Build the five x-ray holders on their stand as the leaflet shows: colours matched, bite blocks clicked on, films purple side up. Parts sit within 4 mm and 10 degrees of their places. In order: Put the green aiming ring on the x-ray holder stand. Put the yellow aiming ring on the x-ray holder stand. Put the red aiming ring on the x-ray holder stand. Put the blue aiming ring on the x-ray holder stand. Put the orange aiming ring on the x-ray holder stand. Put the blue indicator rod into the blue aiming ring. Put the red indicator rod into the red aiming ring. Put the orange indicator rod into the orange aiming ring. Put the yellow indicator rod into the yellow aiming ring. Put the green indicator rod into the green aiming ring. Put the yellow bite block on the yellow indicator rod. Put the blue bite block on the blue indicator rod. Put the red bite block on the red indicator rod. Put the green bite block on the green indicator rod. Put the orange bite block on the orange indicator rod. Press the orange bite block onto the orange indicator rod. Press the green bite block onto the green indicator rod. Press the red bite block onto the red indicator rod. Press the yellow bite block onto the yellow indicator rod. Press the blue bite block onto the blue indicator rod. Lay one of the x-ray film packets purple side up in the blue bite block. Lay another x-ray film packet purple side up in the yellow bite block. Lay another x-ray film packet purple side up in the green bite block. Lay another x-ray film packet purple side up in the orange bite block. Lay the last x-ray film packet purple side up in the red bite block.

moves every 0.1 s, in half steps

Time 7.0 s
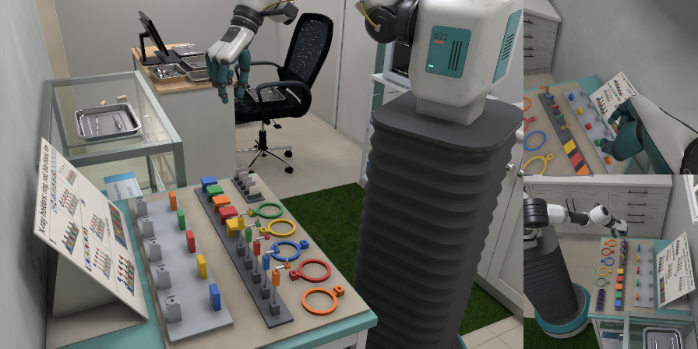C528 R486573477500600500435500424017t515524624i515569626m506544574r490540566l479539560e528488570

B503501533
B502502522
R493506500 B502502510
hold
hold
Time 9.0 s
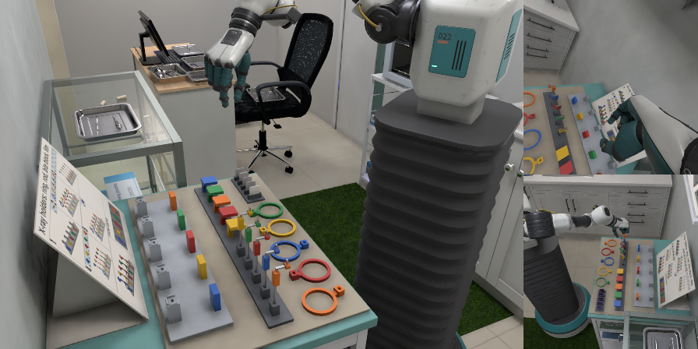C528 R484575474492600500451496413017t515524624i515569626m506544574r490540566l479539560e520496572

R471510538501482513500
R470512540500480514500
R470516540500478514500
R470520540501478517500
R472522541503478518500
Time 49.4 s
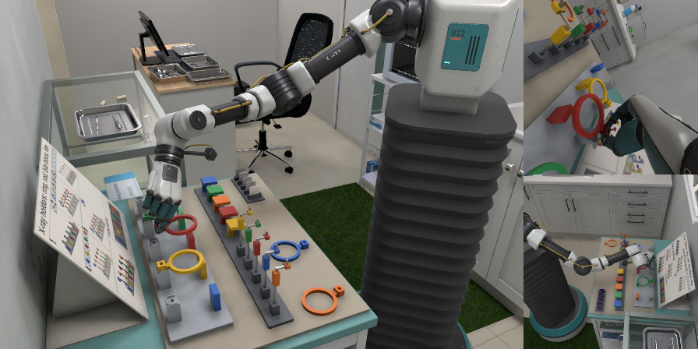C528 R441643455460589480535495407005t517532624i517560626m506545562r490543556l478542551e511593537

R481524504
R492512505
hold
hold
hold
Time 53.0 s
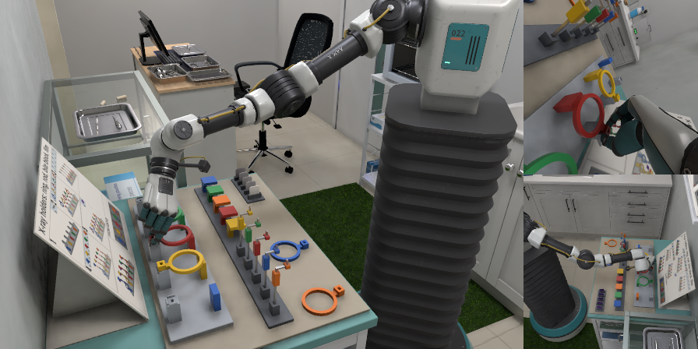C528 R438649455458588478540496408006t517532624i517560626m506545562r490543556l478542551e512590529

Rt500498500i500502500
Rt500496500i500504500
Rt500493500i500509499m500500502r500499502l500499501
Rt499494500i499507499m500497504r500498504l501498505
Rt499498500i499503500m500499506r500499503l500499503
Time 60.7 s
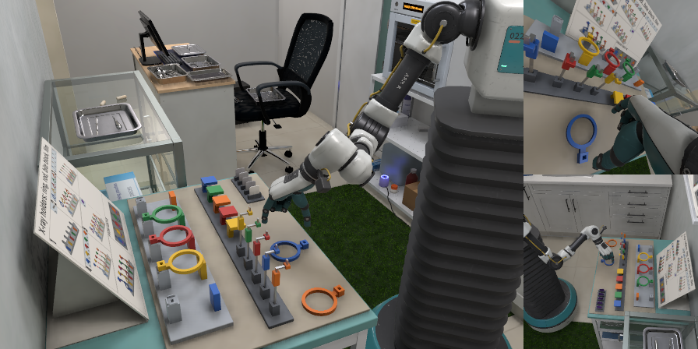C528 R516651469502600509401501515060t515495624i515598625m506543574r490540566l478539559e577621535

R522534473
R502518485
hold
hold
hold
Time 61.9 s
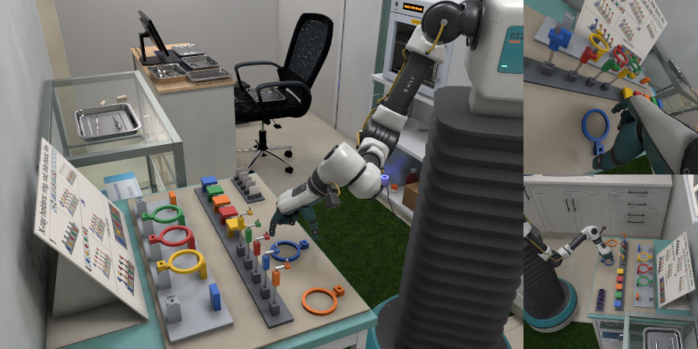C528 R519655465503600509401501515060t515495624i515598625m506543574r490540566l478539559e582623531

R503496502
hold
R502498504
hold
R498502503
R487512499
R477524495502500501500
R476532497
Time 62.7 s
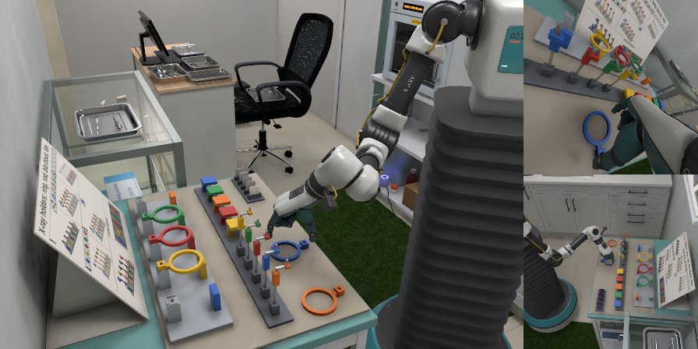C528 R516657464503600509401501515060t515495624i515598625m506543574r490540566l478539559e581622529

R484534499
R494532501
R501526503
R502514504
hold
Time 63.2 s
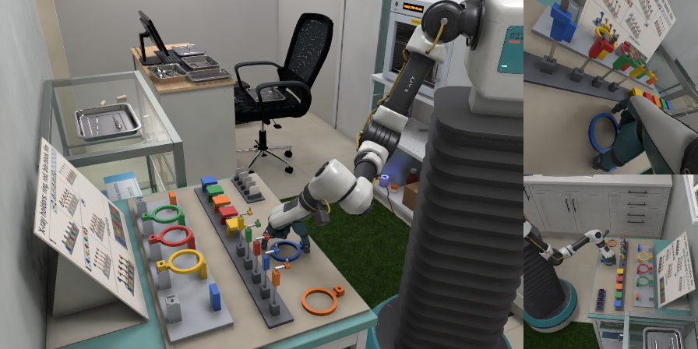C528 R514664463503600510401501515060t515495624i515598625m506543574r490540566l478539559e581622528

R502500504
Rt500510500i500490500
Rt500512500i500488500
Rt500512500i500489500
Rt500501500i500499500
Rt500505501i500494501m500500499r500500498l501500499
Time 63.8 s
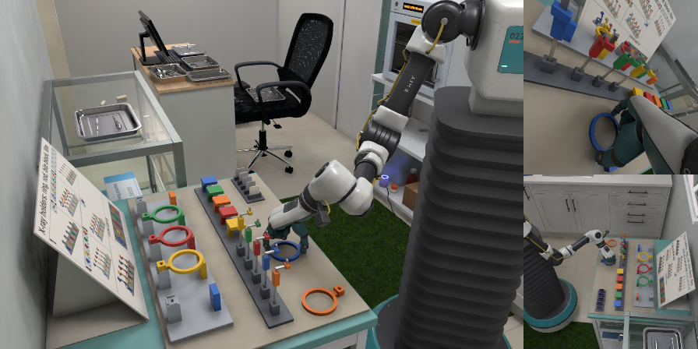C528 R514665463502600509401501515048t515504624i515589625m506543574r490540566l478539559e581622528

Rt500511501i500489501m500500497r500500497l501500497
Rt501513500i501488500r500500497
Ri501488500m500500497r500500497l501500497
R502498504500498500500t500512500m500500497r500500497
R502498504500494500500m500500497r500500497l500501498
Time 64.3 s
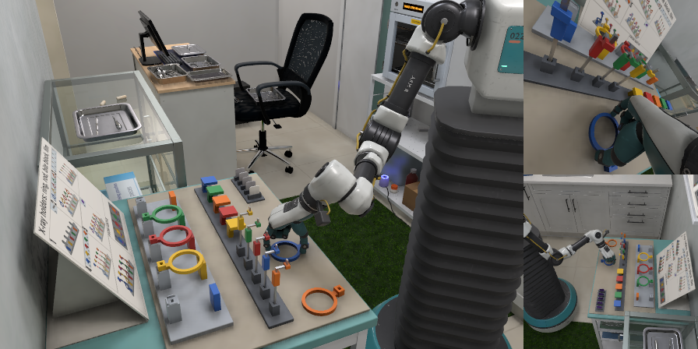C528 R514665463502600509401501515046t515505625i515588626m506543570r490540562l479539556e581622528

R504498505500486500500m500500497r500500497l500500498
R504498505500474500500
R506496506500466500500m500500497r500501497l500501498
R506498506499462502500
R506498506499460502500t501512500i501487500m500500497
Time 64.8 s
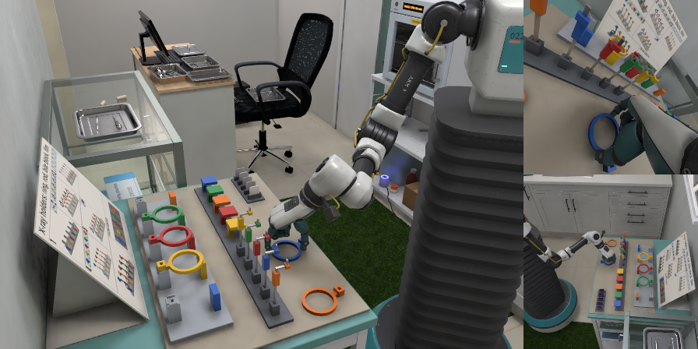C528 R514664463500600510400501493045t516506625i515587626m506544565r490541558l479540552e580623534

R506502506500460500500t500510500i501489500m500501498r500501499l500501499
R505502508500460500500t499506500i500494500m500501500r499502500l500501500
R507506507500460500500
R508506510499458502500t499506499i500491499m500500502r500500501l500500501
R508506510500458500500t498508499i501489499m500500501
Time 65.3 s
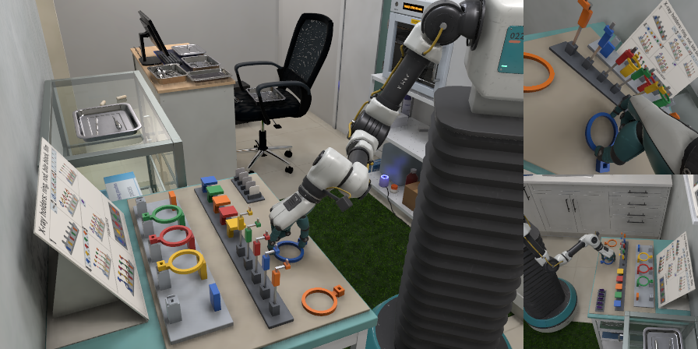C528 R515663463497600509408501460040t518511625i515586626m506544565r490542558l478542552e577621544

R507506511500458500500t497509499i501487499
R505506510499460502500t496511499i501485499m500500499r500501499l501500499
R504506512499460502500t496512499i502484499m500500498
R505506510499458502500t498508500i501492500r500501498l500500499
R504506509500458500500t498505500i501495500m500501499
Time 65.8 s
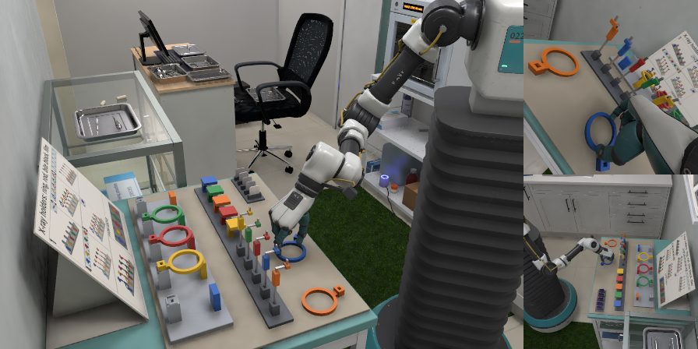C528 R516663463494600508427501431034t518513624i515580625m506544564r490543557l479541551e572617554

R504506509500458500500t498503500i501497500
R504506509500460500500t497501500i501498500m500500502r500499501l501500501
R505506510500460500500t497500500i501499500m500499503r500499503l501499502
R504506512500460500500i501500500m500499504r500499504l501499503
R504504512500460500500t497499500m500499504r500499504l500499503
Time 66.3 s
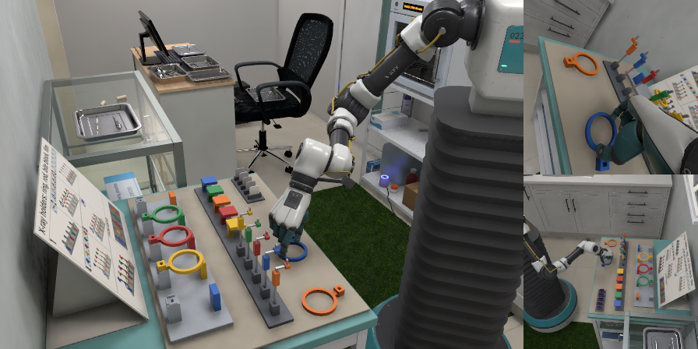C528 R517663464491599506452501412034t518514624i514580625m506544566r490542558l479541553e565611561

R502504511500458500500i501500500m500499504l500499503
R502504511500458500500t497498500r500499502
R501504513500460500500i501500500m500500502r500500502l500500502
R501506513500462500500t498500500m500500502
R501506513500466500500t498501500i501498500r500500502l500500502
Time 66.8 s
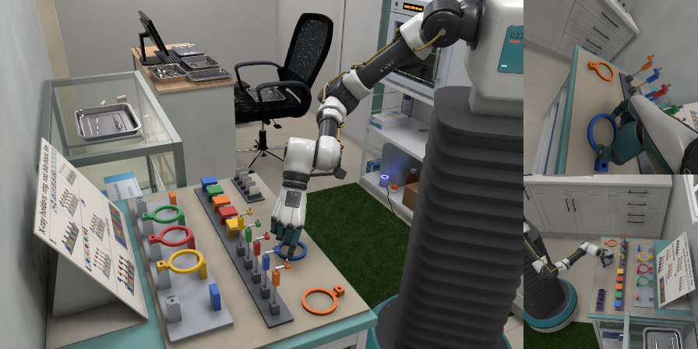C528 R518663464490599502488500401034t518513624i515581625m506543571r490541563l478540557e558603564

R500506512502474501500t497500500i501500500
R497506512500484500500t496499500m500500501
Rt496493501i501505501
R498506511500498500500t496486500i500512501m500500502r500500501l501500501
Rt496483500i500515500r500500502
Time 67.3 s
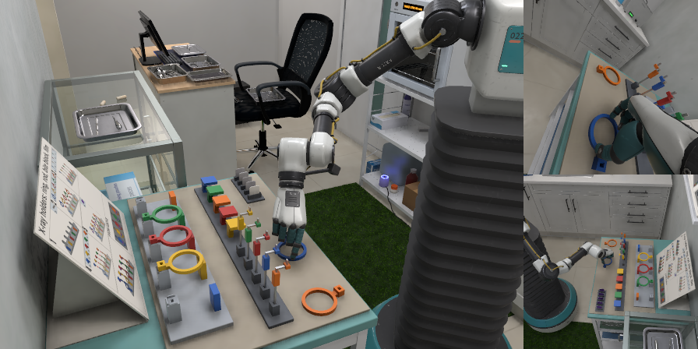C528 R518663464490600500501500400038t519512625i515587626m506543573r490541565l479540558e555601564

Rt495482499i500512499
Rt496485498i500505499
Rt497488498i500501500
Rt498490498
hold
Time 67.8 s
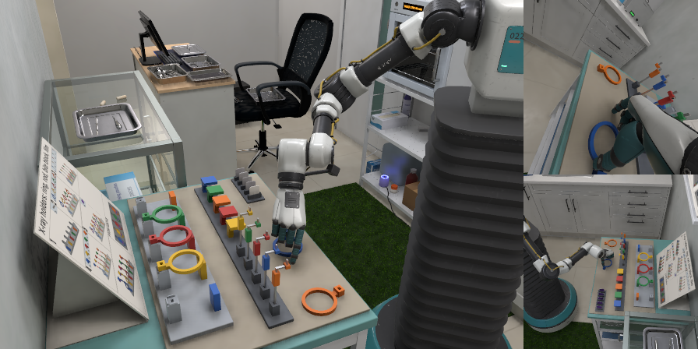C528 R518664464490600501501501400062t514494624i515598625m506543574r490541566l479540559e556601564

hold
Rt500498499
Rt501500500
Rt501501500
Rt501502501
R499486509t502503501
R501468510499502502500t502507501i500496500
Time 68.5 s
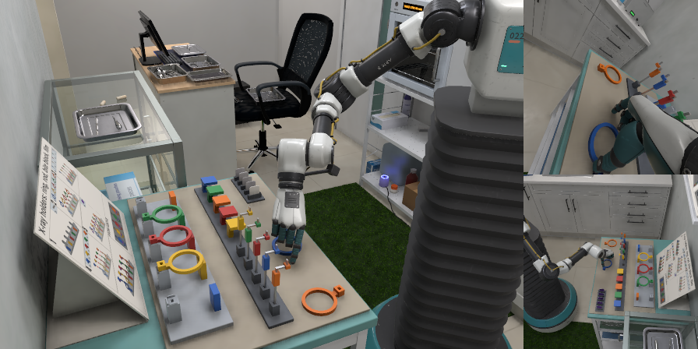C528 R518664465490600501501501400064t513492623i515597625m506543574r490541566l479540559e555601564

R499458513501510506500t501514501i500488500
R497458517505520510500t500513500i500488500
R497466519506530516500t500512500i500488500
R500472519507536519500t500511500i500488500
R500478519509538520500t500511500i500488500
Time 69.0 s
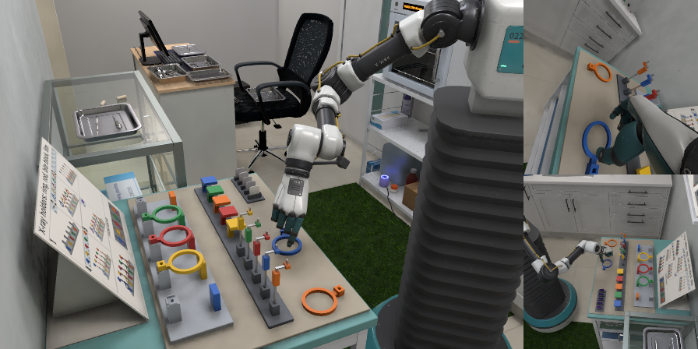C528 R518656467483598507484504401036t515511624i515580625m506543574r490541566l479540559e554598568

R500482519509538520500t500510500i500490500
R498482518507536519500t500509500i500495500
R500484519508536517500t500499500i500497500
R499486521510536518500t501504499i501491498m500500499r500500498l500500499
R501488522510538518500t501500500i500499500m500500501r499500500l500499500
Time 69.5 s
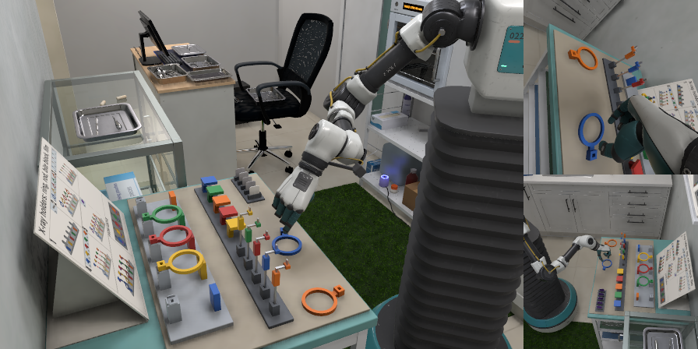C528 R517652470473594521454506411021t515520624i515568625m506543574r490541566l479540559e564610563

R499494523509538520500t500506499i500496499m500501500r500500499
R498498522509536520500t500499500i500502500m500501501r500500501l500500501
R498508522510536518500t500505499i500496499m500500499r500500499l500501500
R498512518510536518500t500500501i500502501m500500501r500500501l500500501
R499518516510536518500t500505500i500497500m500500499r500500499l500500499
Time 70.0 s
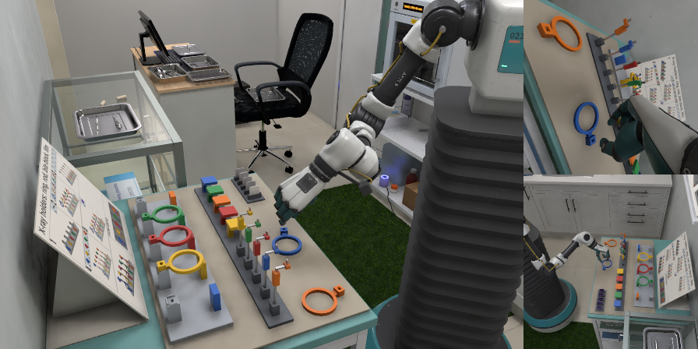C528 R516652475469588536428503430015t515525624i516566625m507543574r490541565l479539559e578621552

R500518512508532517500t500500501i500503501m500500501r500500501l500499500
R499516509508526514500t500499500
R500510507505518510500l500500501
R501506506503510507500
hold
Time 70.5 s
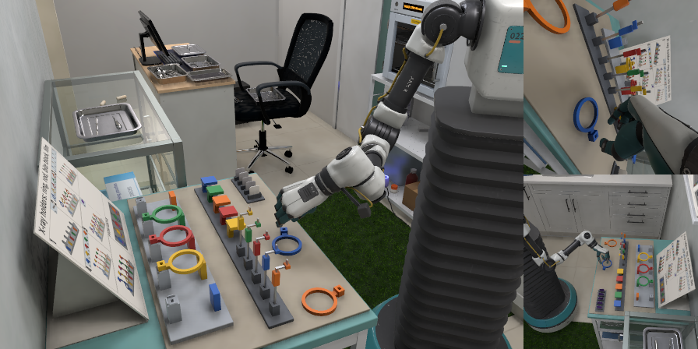C528 R516655477468582547416499446017t515524624i516569626m507543575r490540566l478539560e585625543

Ri499501500
hold
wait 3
R502500508500504500500
R502500511500510500500
R502498515501518503500
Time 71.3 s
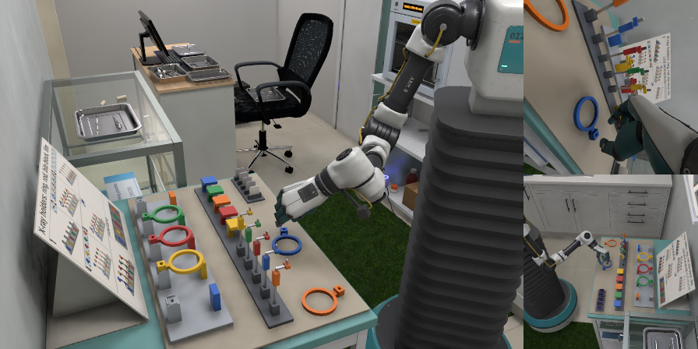C528 R516655478470582548414498449017t515524624i515569626m507543575r490541566l478539560e585625543

R500498519501522503500
R501498522501524503500
R501500522501524503500
R503500518502520501500
R501500513500514500500
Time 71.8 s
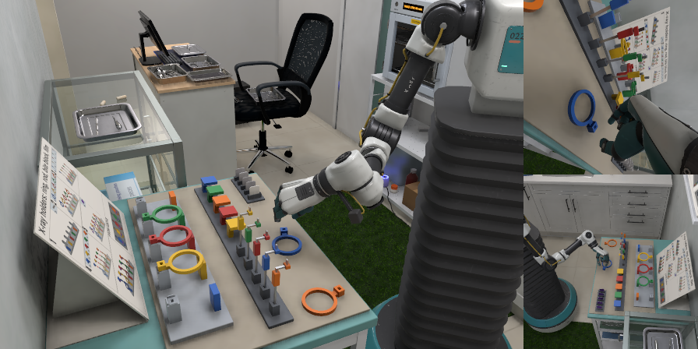C528 R516655482478581554406497465017t515524624i515569626m507543575r490541566l478539560e585625540

hold
hold
hold
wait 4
R507498504502506501500
R510498504502514501500
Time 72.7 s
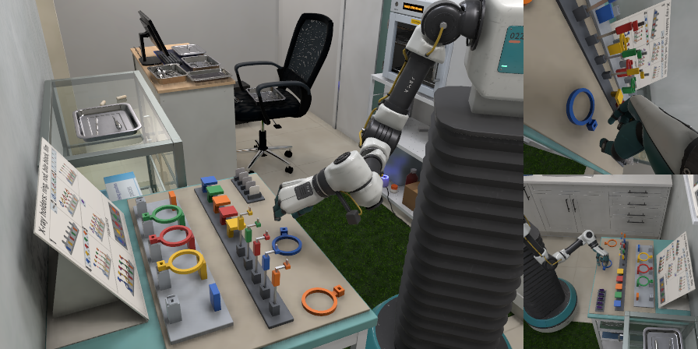C528 R516655482480581555405497470017t515524624i515569626m507543575r490541566l478539560e585625539

R512498503500524500500
R512500503499528502500
R511500505500526500500
R510500506502520501500
hold
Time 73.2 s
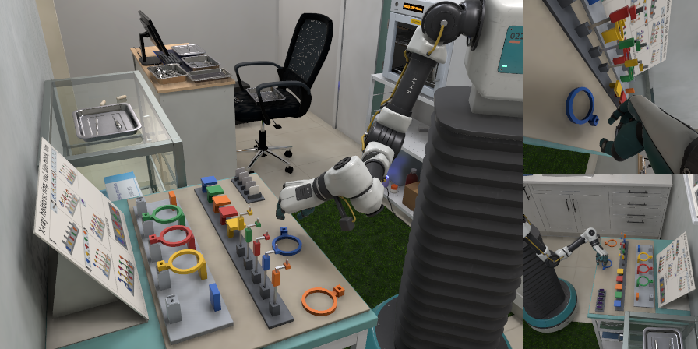C528 R519655483491581558401497489017t515524624i515569626m507543575r490541566l478539560e586625532

hold
hold
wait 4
R496510500
R489520498498502499500
R486532496
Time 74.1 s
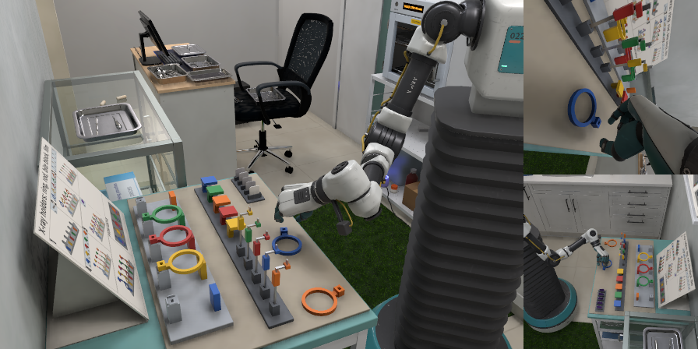C528 R517658482492581558401498490017t515524624i515569626m507543575r490541566l478539560e586625531

R484534495
R488534497
R493526500
R498516503
hold
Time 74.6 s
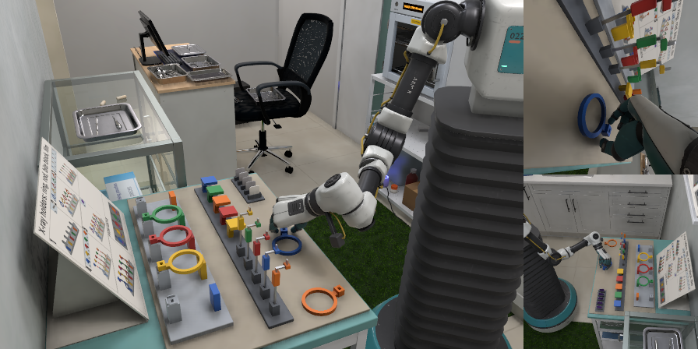C528 R514664481492581558401498490017t515524624i515569626m507543575r490541566l478539560e585624528

hold
Rt500505500i500494500
hold
Ri501494500
Rt500504500i501494500
Ri501494500
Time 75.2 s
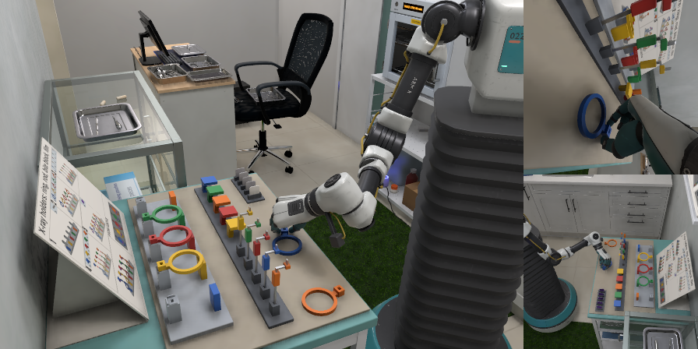C528 R514664481492581558401498490009t515529624i516562626m507543575r490541566l478539560e585624528

Rt500504500i501494500
Rt500502499i500496498
Rt500507498i501491497m500500498r500500498l501500498
Rt501513496i502487495m500500497r500500497
Rt501515495i502487495m500500497r500500497l501500497
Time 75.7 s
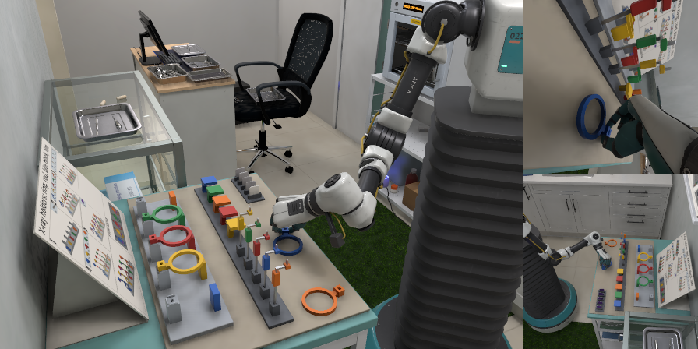C528 R514664481492581558401498490006t515530624i516559625m507544573r490541565l479539558e585624528

Ri502486495m500500497r500500497
Rt501514496m500500497r500500497l501500497
Rm500500497r500500497
Rm500500497r500500497l500500498
R505496503m500500497r500500497l500500498
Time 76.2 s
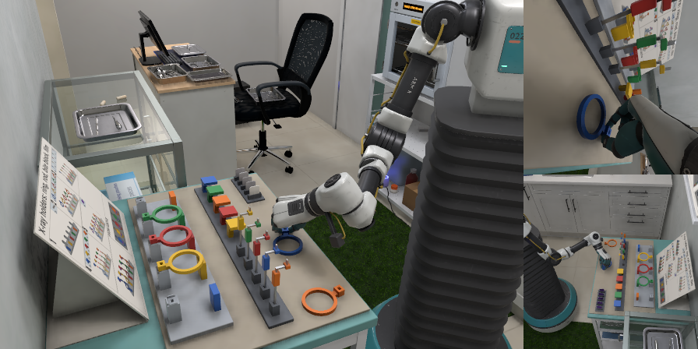C528 R514664481492581558401498490006t515531624i516559625m507544568r490540560l479539555e585624528

R507486504
R510476506m500500497r500501498l500501498
R514464509
R515458510m500500497r499501498
R514460509
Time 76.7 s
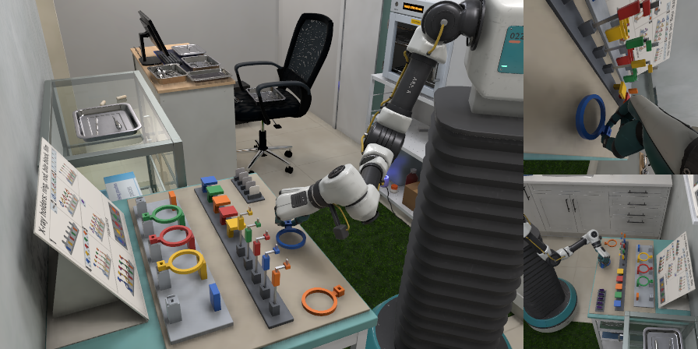C528 R516659481492581558401497490006t515531624i516559625m507544565r491541557l479540552e585624530

R512468507m500501498r499501499l500501499
R508482505
hold
Rr500502499l500501500
hold
hold
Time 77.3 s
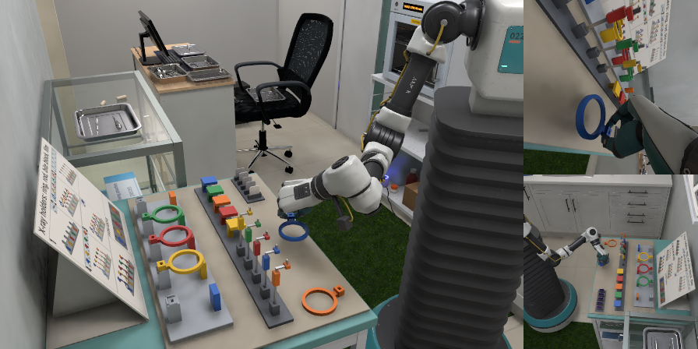C528 R518654482492581558401498490006t515531624i516559625m507545562r490543556l478542551e585624531

R496494500500494500500
R489486495500486500500
R480474490500474500500
R475466487498466499500
R473458483498460499500
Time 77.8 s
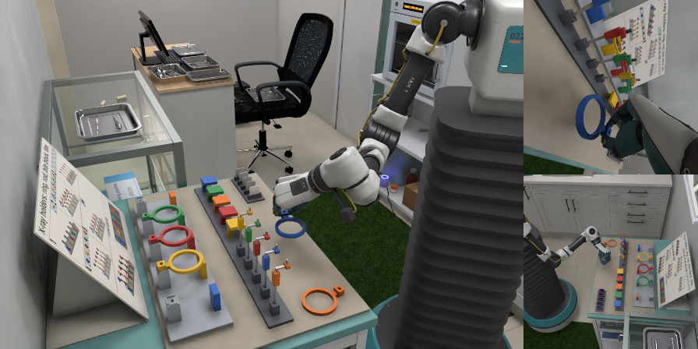C528 R513649479482581555404498471006t515531624i516559625m507545562r490543556l478542551e582624533

R473454483498458499500
R476452482498458499500
R477450483498458499500
R476450485497458501500
R474452486497458501500
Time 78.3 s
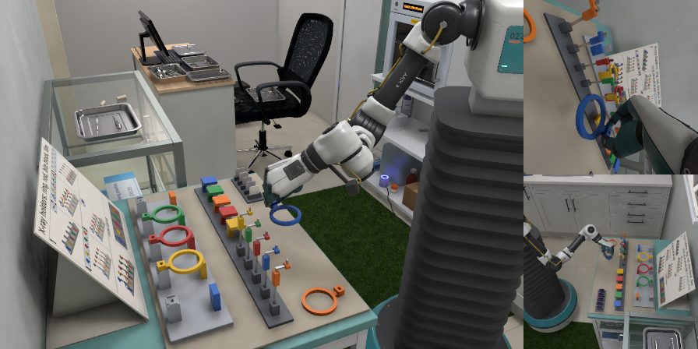C528 R506638473464582545421499439006t515531624i516559625m507545562r490543556l478542551e574620540

R469454485498458499500
R465456485498458499500
R461460487498458499500
R457462489498458499500
R454466490498458499500
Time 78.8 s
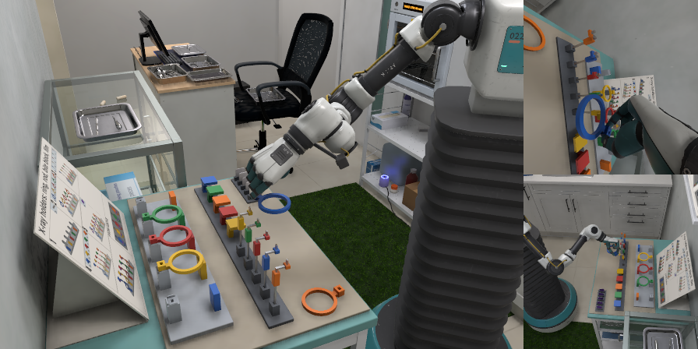C528 R496628467452582530447500415006t515531624i516559625m507545562r490543556l478542551e558608551

R453468492497458501500
R450470492497458501500
R449470494497460501500
R448474496498460499500
R448476496498458499500
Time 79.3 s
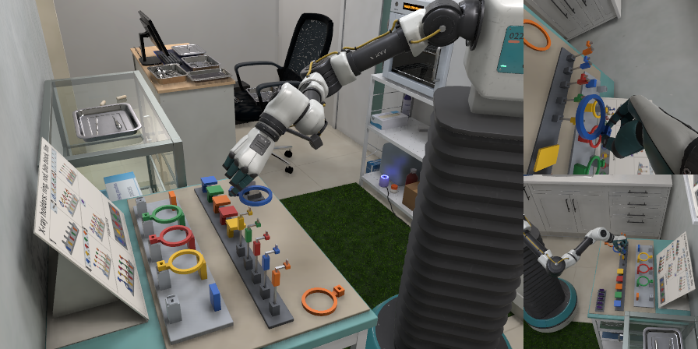C528 R484622461445583511481500402006t515531624i516559625m507545562r490543556l478542551e545588559

R447478495497458498500
R447478495496458500500
R451480495496460500500
R456482496497462501500
R468486499497470501500
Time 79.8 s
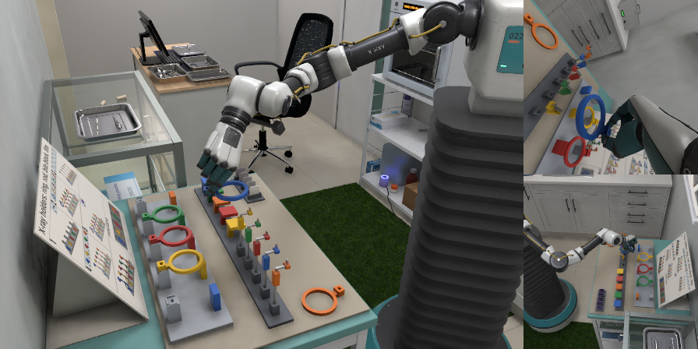C528 R471618455447584491515499401006t515531624i516559625m507545562r490543556l478542551e541581554

R480490502497480501500
R493494507499490502500
hold
hold
hold
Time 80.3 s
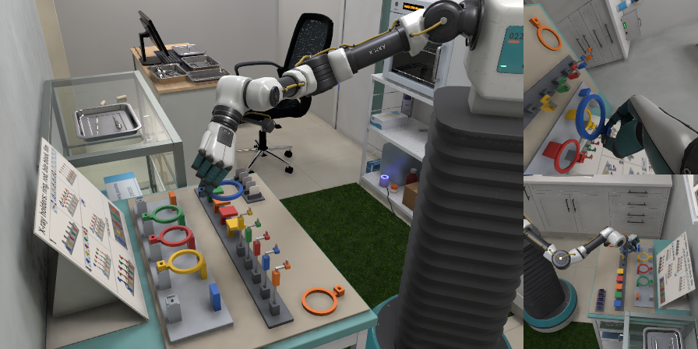C528 R469618454448584486523498403006t515531624i516559625m507545562r490543556l478542551e540582549

Rt502514496i502487496
B502500502
B510499509
B520497518
R498500506500502500500 B530495527
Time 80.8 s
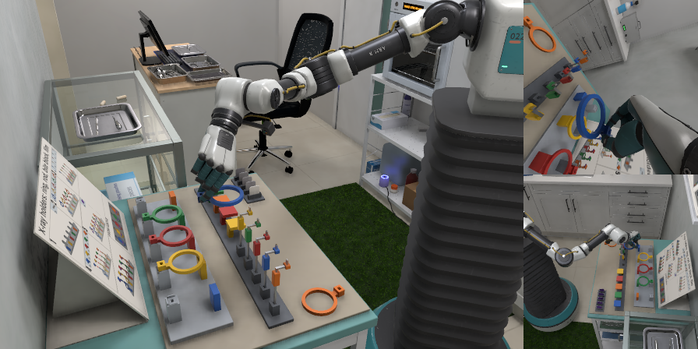C528 R470617444448584484526498403006t515531624i516559626m507545562r490543556l478542551e538583542

B537495533
R500502504 B540495536
R505496510 B540495536
R508492517 B535495532
B528496525
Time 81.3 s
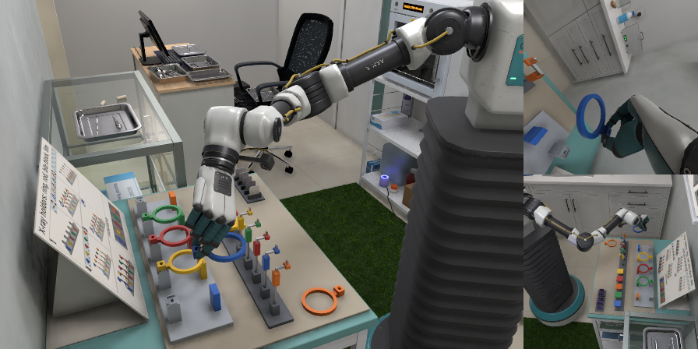C528 R474618401451584479537498407006t515531624i516559626m507545562r490543556l478542551e530583509

R501492524 B518497517
R496492521
R497496512
hold
R501500503
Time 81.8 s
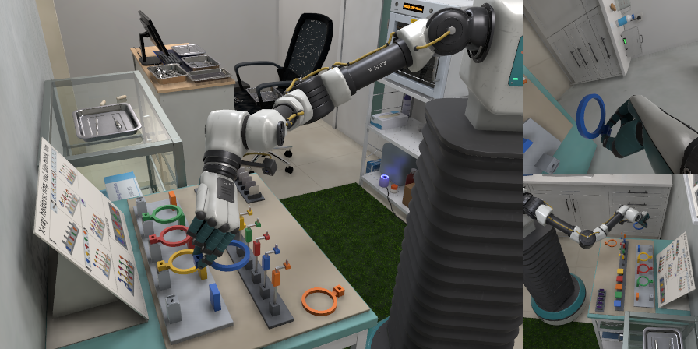C528 R475617397451584477539498408006t515531624i516559626m507545562r490543556l478542551e530583500

hold
R504498505
R505496508
hold
hold
R502498508
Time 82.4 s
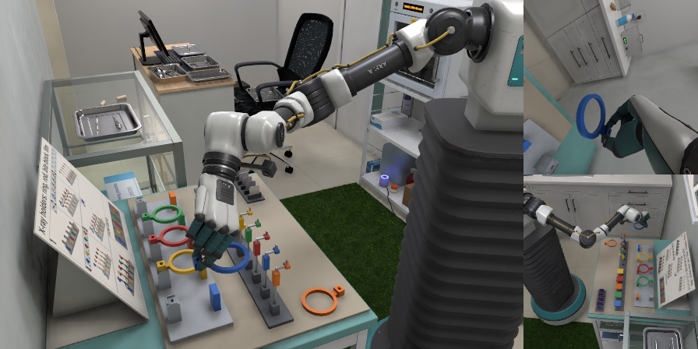C528 R475618396451584478539498408006t515531624i516559626m507545562r490543556l478542551e530584499

R496508514
R487522520
R475544532
R467560538
R461572544
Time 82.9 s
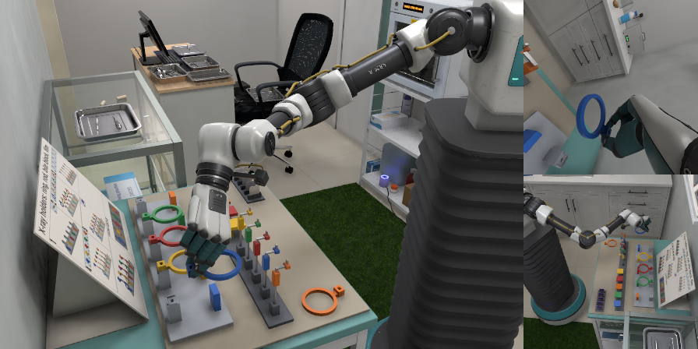C528 R470626399451584478539498408006t515531624i516559626m507545562r490543556l478542551e530585499

R459576545
R459574545
R467566541
R477548533499498502500
R488530523
